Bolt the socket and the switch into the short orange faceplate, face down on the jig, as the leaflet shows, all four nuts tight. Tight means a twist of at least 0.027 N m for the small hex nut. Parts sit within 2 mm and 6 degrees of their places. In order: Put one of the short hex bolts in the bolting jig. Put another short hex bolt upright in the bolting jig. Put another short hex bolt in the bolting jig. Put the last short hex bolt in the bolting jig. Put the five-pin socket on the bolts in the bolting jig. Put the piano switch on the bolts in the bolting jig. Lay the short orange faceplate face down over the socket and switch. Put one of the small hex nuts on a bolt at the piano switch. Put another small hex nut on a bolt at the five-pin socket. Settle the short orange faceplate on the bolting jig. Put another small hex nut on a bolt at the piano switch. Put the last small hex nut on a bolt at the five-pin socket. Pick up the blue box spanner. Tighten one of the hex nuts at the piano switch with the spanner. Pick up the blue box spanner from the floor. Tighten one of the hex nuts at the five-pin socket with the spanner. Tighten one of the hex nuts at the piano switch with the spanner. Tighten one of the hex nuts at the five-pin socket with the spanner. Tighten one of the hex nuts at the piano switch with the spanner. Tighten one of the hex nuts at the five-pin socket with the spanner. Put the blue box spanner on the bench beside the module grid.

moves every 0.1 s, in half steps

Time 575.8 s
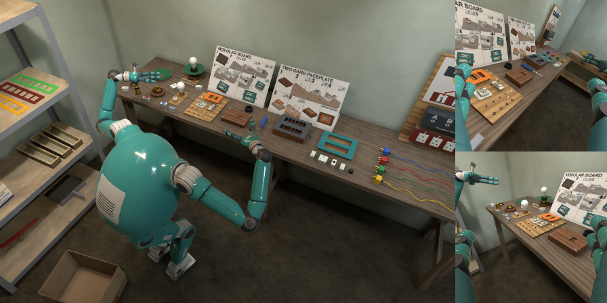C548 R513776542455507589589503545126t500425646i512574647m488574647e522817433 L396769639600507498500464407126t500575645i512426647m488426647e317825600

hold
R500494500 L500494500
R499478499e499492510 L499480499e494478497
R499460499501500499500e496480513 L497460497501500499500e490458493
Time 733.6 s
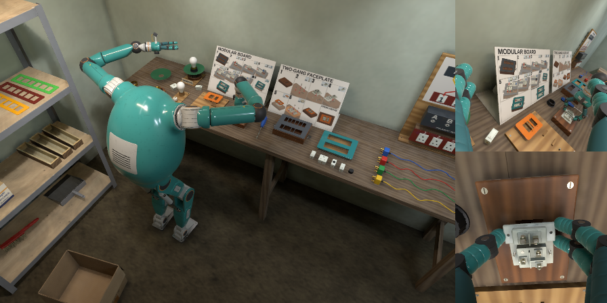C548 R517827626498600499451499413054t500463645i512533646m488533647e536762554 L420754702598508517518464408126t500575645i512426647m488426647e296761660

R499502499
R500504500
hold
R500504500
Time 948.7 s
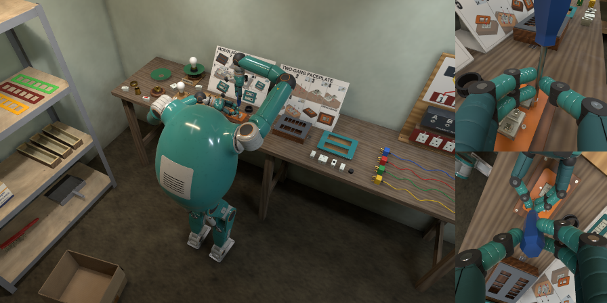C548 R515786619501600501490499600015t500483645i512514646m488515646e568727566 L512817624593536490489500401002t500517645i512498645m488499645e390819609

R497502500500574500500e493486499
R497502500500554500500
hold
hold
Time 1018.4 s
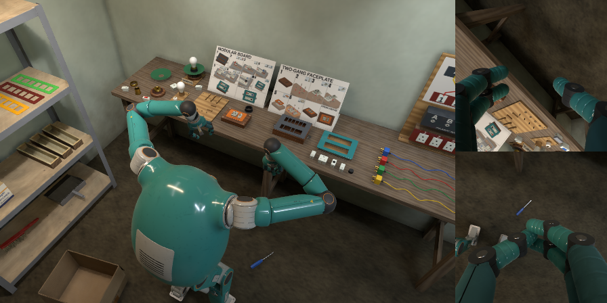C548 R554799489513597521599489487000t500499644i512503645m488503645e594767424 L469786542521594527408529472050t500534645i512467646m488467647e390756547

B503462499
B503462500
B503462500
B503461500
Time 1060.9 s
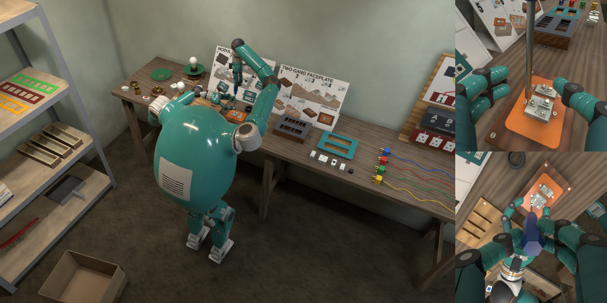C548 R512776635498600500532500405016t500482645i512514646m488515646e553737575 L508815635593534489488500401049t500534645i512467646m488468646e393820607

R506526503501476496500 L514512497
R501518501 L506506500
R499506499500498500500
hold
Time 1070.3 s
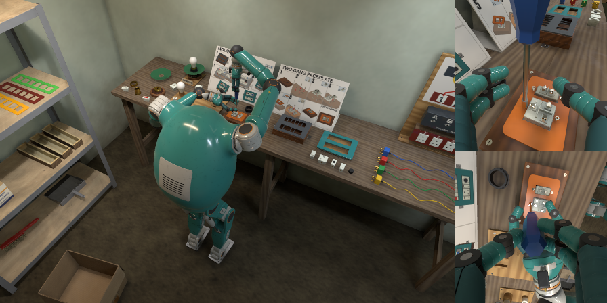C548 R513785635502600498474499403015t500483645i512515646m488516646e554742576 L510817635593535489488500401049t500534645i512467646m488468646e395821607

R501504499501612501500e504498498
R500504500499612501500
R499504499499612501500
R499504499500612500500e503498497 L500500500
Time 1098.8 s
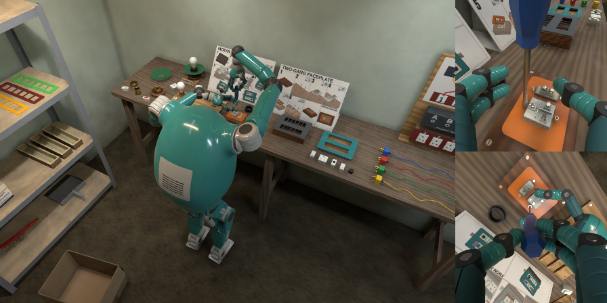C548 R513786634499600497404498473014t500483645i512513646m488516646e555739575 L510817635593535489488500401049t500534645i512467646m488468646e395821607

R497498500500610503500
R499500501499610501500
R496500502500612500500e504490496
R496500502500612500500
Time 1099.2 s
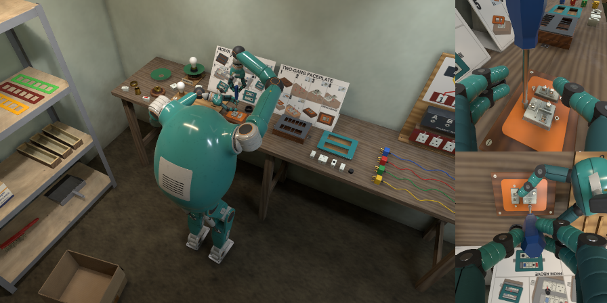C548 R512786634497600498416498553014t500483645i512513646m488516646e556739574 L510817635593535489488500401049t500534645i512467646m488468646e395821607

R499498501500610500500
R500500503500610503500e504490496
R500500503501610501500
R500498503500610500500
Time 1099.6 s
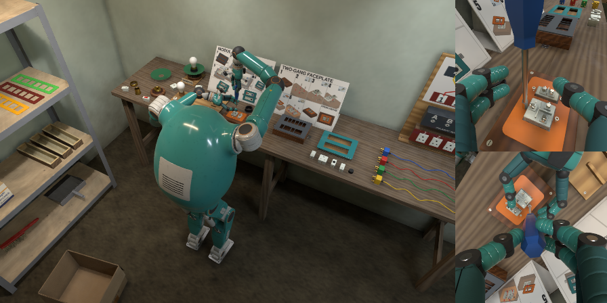C548 R512786635497600502482498598014t500483645i512513646m488516646e557736573 L510817635593535489488500401049t500534645i512467646m488468646e395820606

R500500503499610501500
R500500503500610503500e500486497
R503500503501610501500
R503498503500610500500
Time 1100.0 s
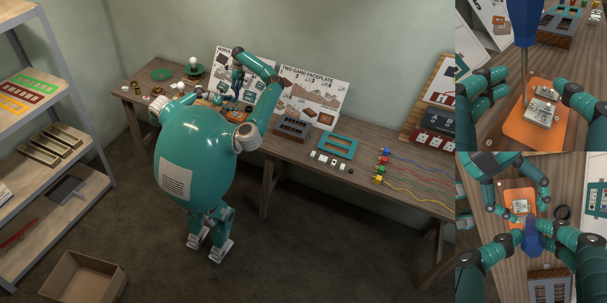C548 R513786636498600504560498580014t500483645i512513646m488516646e557734573 L510817635593535489488500401049t500534645i512467646m488468646e395821606

R501500501500610500500
R501500501500610500500e493486499
R503500500501610501500
R503500500500610503500
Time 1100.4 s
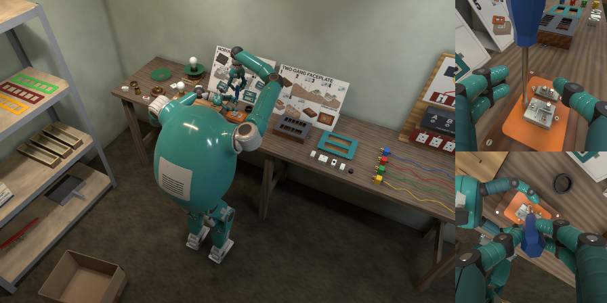C548 R513786636501600504600498510014t500483645i512513646m488516646e556732573 L510817635593535489488500401049t500534645i512467646m488468646e395820606

R503500500499604501500e492486500
R503500500500566500500
hold
R500498500
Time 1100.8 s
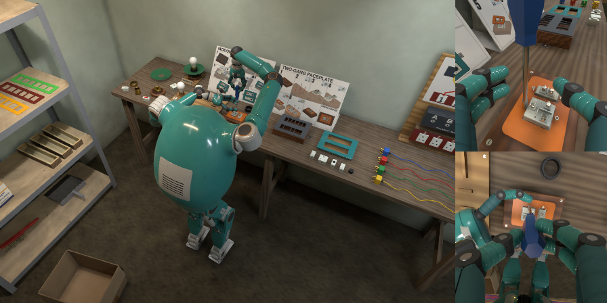C548 R514786636503600503595498470014t500483645i512513646m488516646e555730573 L510817635593535489488500401049t500534645i512467646m488468646e395821607

hold
hold
R500496500
R500492500500494500500
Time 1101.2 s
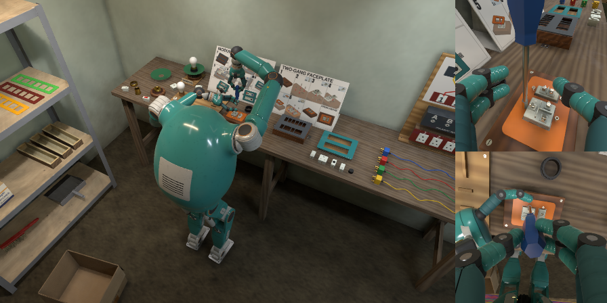C548 R513785636502600503596498471014t500483645i512513646m488516646e555730573 L510817635593535489488500401049t500534645i512467646m488468646e395821607

R499492501500456500500
R497498500499412499500
R497502500499394499500
R496500499500390500500e507508498
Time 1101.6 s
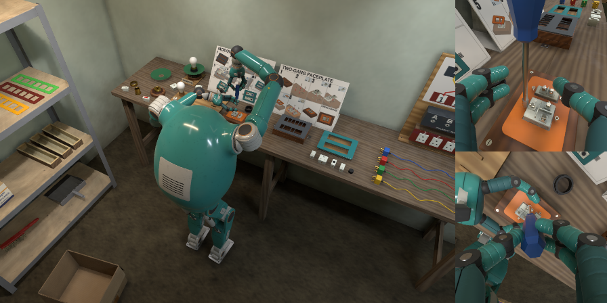C548 R513785636501600503594498533014t500483645i512513646m488516646e555732573 L510817635593535489488500401049t500534645i512467646m488468646e395821607

R497500497500390500500
R497498497501390499500
R499500499501390499500
R499500499500390500500e501508501
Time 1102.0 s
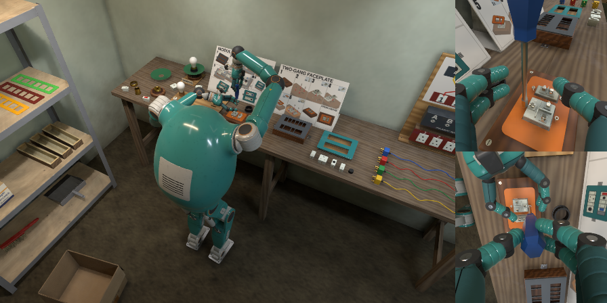C548 R512785635497600503539498592014t500483645i512513646m488516646e557735573 L510817635593535489488500401049t500534645i512467646m488468646e395821606

R500500497499390499500
R498500496500390497500
R500502497499390499500
R500500497500388500500
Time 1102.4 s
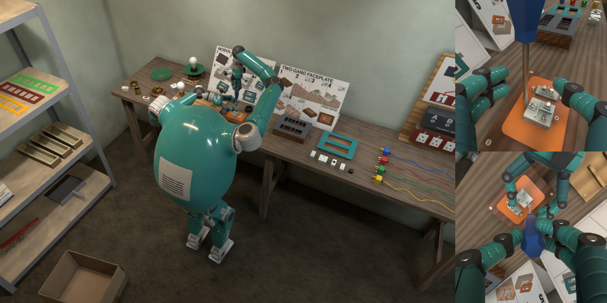C548 R512785635496600500459498591014t500483645i512513646m488516646e557737574 L510817635593535489488500401049t500534645i512467646m488468646e395821606

R503498497500390500500e499502501
R503500497500390497500
R503498497500390497500
R501500499500390500500
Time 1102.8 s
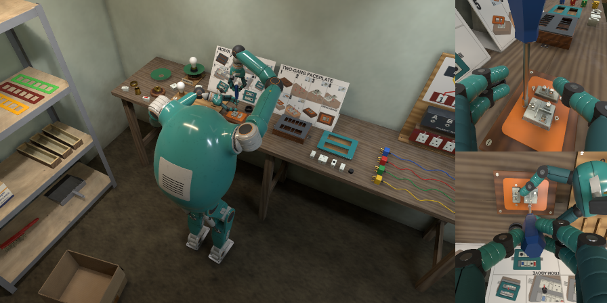C548 R513785634497600498409498540014t500483645i512513646m488516646e556738574 L510817635593535489488500401049t500534645i512467646m488468646e395821606

R503500500500390500500e494502503
R503500500500390500500
R503498500500390497500
R503502500500390497500
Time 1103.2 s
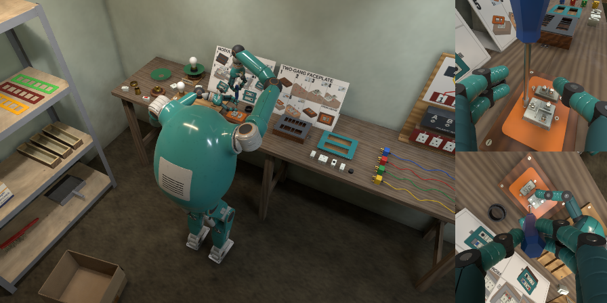C548 R513785634499600496408498460014t500483645i512513646m488516646e555739575 L510817635593535489488500401049t500534645i512467646m488468646e395820606

R503500503500390500500e497500503
R503500503500388500500
R503498503501388499500
R500498503500390497500
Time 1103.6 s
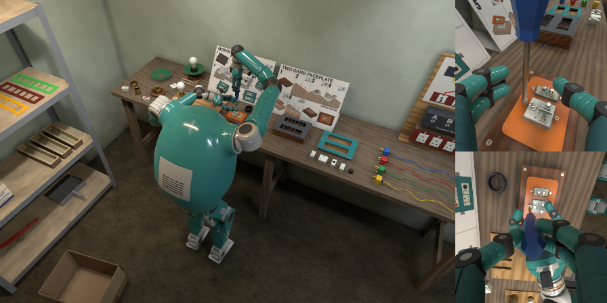C548 R514785635502600497468498405014t500483645i512513646m488516646e554740575 L510817635593535489488500401049t500534645i512467646m488468646e395821607

R500500503499390499500e497498500
R499500504500398500500
R500498503500436500500
R500502500500476500500
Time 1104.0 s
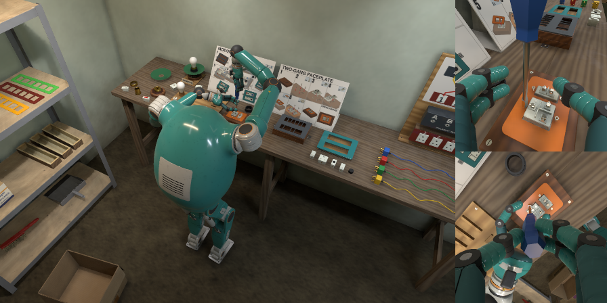C548 R514785635503600499536498407014t500483645i512513646m488516646e554740576 L510817635593535489488500401049t500534645i512467646m488468646e395821606

hold
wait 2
R500502500
R500504500
R500506500500508500500
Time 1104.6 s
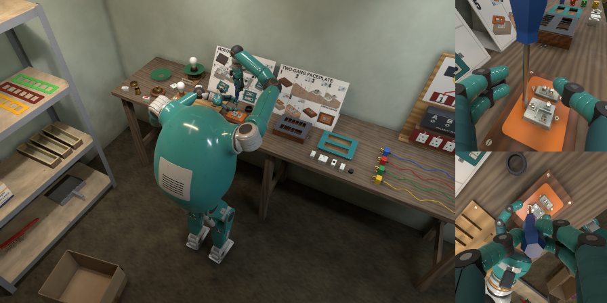C548 R514785635503600499537498407014t500483645i512513646m488516646e554741575 L510817635593535489488500401049t500534645i512467646m488468646e395821606

R500504497500546500500
R500504497500586500500e500496500
R500504497500606500500
R500502497500612500500
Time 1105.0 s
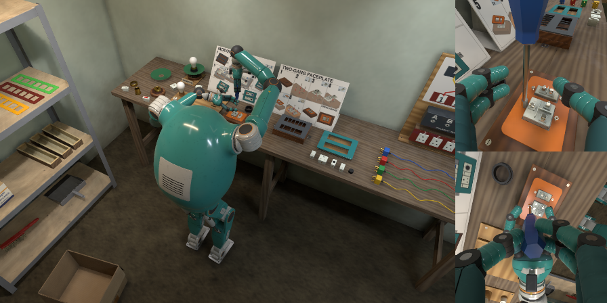C548 R514785635503600498484498401014t500483645i512512646m488516646e554740575 L510817635593535489488500401049t500534645i512467646m488468646e395821607

R499502499500612503500
R499504499500612503500e503496497
R499502499499612501500
R499502499500610500500
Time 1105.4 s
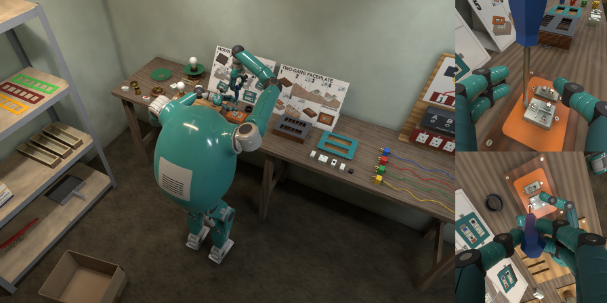C548 R514785634500600497422498437014t500483645i512512646m488516646e555739575 L510817635593534489488500401049t500534645i512467646m488468646e395820606

R496504499500610500500
R497502500499610501500e507494496
R497502500500610503500
R499502501500610500500
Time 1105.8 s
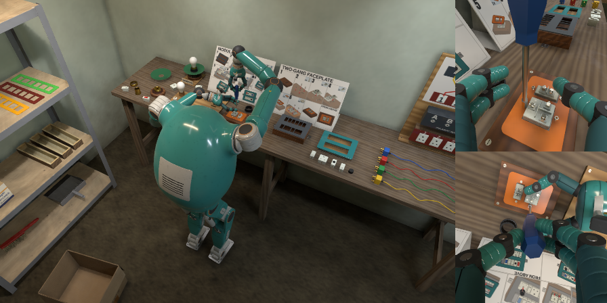C548 R513785634497600498403498525014t500483645i512512646m488516646e556739574 L510817635593535489488500401049t500534645i512467646m488468646e395821606

R499502501500612500500
R499502501500612500500e506492494
R500502503500610503500
R500502503500610503500
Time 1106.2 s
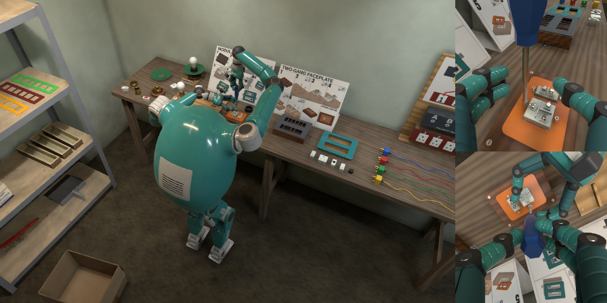C548 R512785634496600500444498583014t500483645i512512646m488516646e557738574 L510817635593535489488500401049t500534645i512467646m488468646e395821607

R500502503500610500500e501488496
R500502503500610500500
R502502504501610501500
R502502504500610503500
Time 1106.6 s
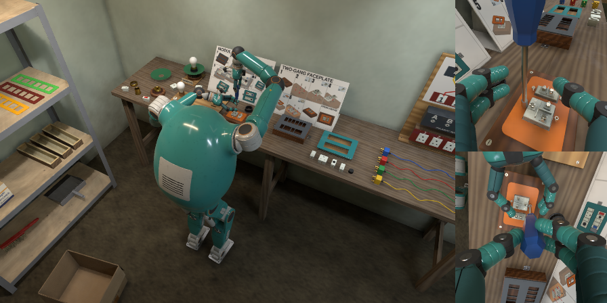C548 R512786635497600503533498594014t500483645i512512646m488516646e557736573 L510817635593535489488500401049t500534645i512467646m488468646e395821606

R503502503499610501500e496486499
R501502501500612500500
R501502501500610500500
R501502501500610500500e493488499
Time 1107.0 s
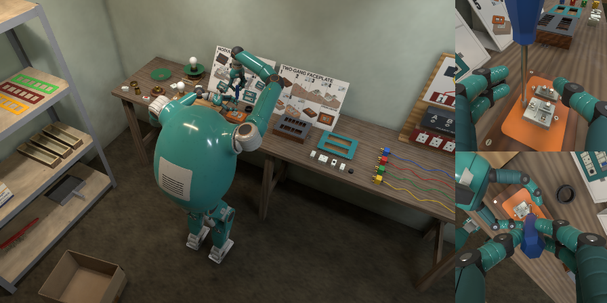C548 R513786636500600503592498539014t500483645i512512646m488516646e556733573 L510817635593535489488500401049t500534645i512467646m488468646e395821606

R504500501501610501500
R503498500501602501500
R501498499500564500500
R500498500500524500500
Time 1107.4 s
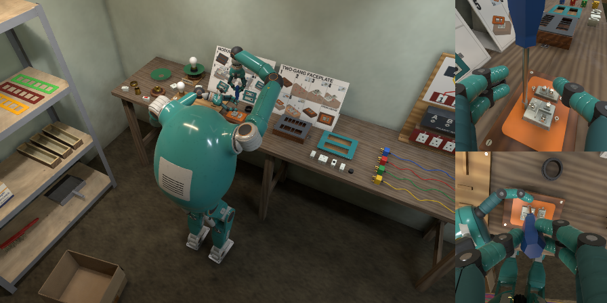C548 R513786636503600503596498472014t500483645i512512646m488516646e555732573 L510817635593535489488500401049t500534645i512467646m488468646e395821607

hold
hold
R500496500
R500492500500492500500
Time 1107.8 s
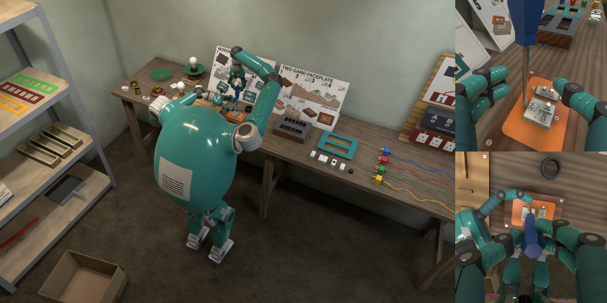C548 R513786636503600503595498470014t500483645i512512646m488516646e555731573 L510817635593535489488500401049t500534645i512467646m488468646e395821607

R500494500500454500500e501496499
R497498500499414499500
R497500500499394499500
R497502500500390500500
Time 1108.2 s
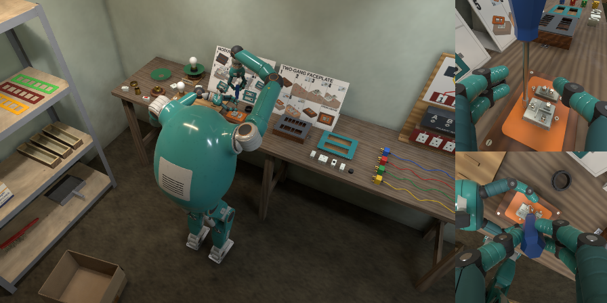C548 R513785636501600503597498523014t500483645i512512646m488516646e555732573 L510817635593535489488500401049t500534645i512467646m488468646e395821606

R497500497500390500500e507508498
R497500497501390499500
R497500497501388499500
R499502499499390499500
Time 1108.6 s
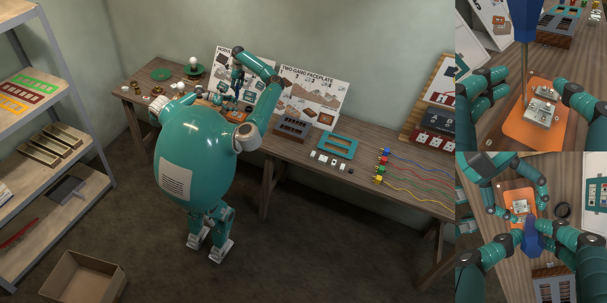C548 R512785635498600504548498588014t500483645i512512646m488516646e557735573 L510817635593535489488500401049t500534645i512467646m488468646e395820606

R499498499499390499500e499504501
R500500497500390500500
R501498496500390500500
R501500496499390499500
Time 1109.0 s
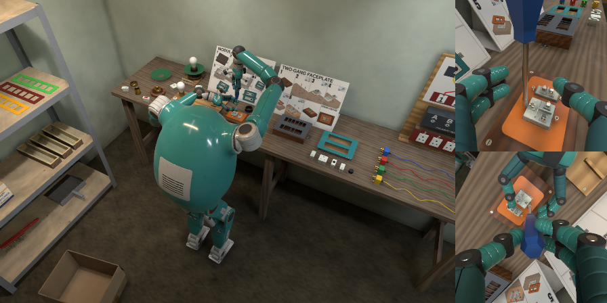C548 R512785635496600501468498595014t500483645i512512646m488516646e557737573 L510817635593535489488500401049t500534645i512467646m488468646e395821606

R501500499501390499500
R501500499501390499500e497504503
R501500499500390497500
R501500499499388499500
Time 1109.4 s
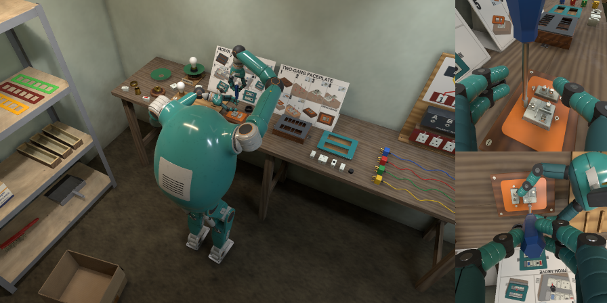C548 R513785634497600498409498541014t500483645i512512646m488516646e556739574 L510817635593535489488500401049t500534645i512467646m488468646e395821606

R501500499499388499500e493500502
R503500500500390500500
R503498500501390499500
R504502501501390499500
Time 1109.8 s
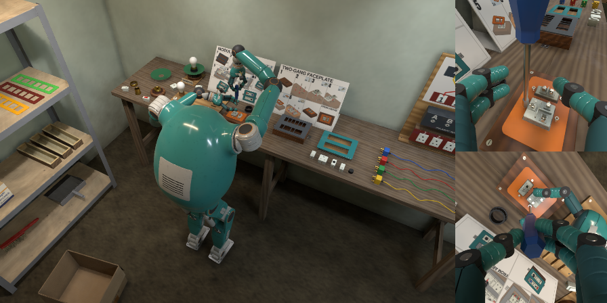C548 R513785634499600496405497469014t500483645i512512646m488516646e555740575 L510817635593535489488500401049t500534645i512467646m488468646e395821606

R503500503499390499500
R501500501499390499500e496498502
R500500503500390500500
R501498501501390499500
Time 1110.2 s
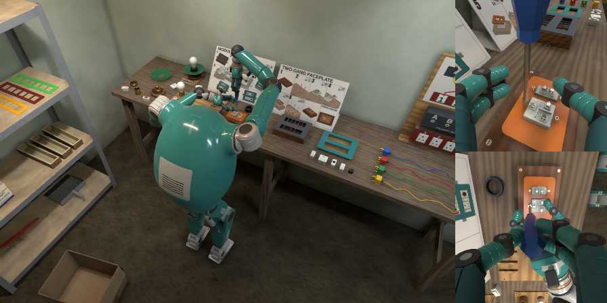C548 R514785635502600497468498405014t500483645i512512646m488516646e554740575 L510817635593535489488500401049t500534645i512467646m488468646e395821606

R500500503501390499500
R500500503500398500500e501498499
R499500501499436499500
R500498500500476500500
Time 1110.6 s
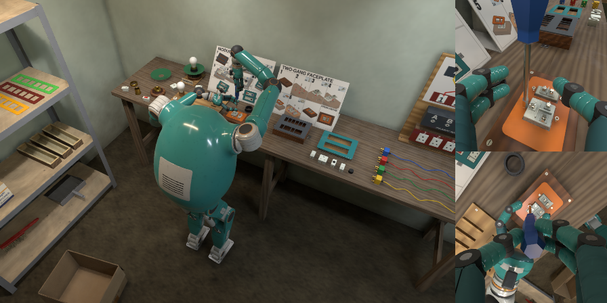C548 R514785635503600499535498406014t500483645i512512646m488516646e554740575 L510817635593535489488500401049t500534645i512467646m488468646e395820606

R500500500
R500500500500500500500
R500500500
hold
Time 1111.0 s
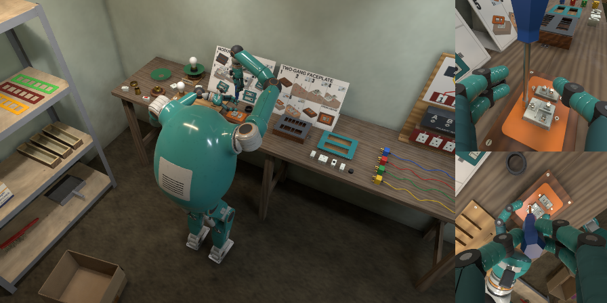C548 R514785635503600499537498407014t500483645i512512646m488516646e554740575 L510817635593535489488500401049t500534645i512467646m488468646e395821606

R500502500
R500506500
R500506500
hold
hold
